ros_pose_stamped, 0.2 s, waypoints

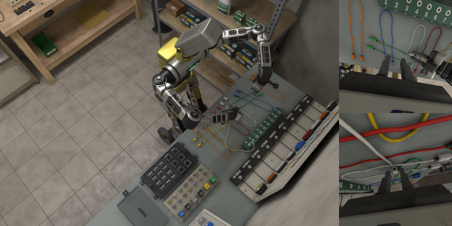R 439 99 872, -5 67 -74, -100 -7 0, 25. L 469 209 1029, 0 0 -100, 0 -100 0, 28. Base. Camera 726 -736 2469, -34 29 -89, 71 70 -5
right_pose: {position: {x: 0.4386, y: 0.0986, z: 0.8721}, orientation: {x: -0.682, y: 0.636, z: 0.265, w: 0.246}}
right_gripper: {position: 0.0249}
left_pose: {position: {x: 0.4691, y: 0.2087, z: 1.0293}, orientation: {x: -1.000, y: 0.001, z: -0.001, w: 0.000}}
left_gripper: {position: 0.0278}
base: {forward: 0.0000, left: 0.0000, turn_left: 0.000}

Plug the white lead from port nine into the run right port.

right_pose: {position: {x: 0.4387, y: 0.0986, z: 0.8724}, orientation: {x: -0.682, y: 0.636, z: 0.265, w: 0.247}}
right_gripper: {position: 0.0000}
left_pose: {position: {x: 0.4690, y: 0.2087, z: 1.0293}, orientation: {x: -1.000, y: 0.000, z: -0.001, w: 0.000}}
base: {forward: 0.0000, left: 0.0000, turn_left: 0.001}
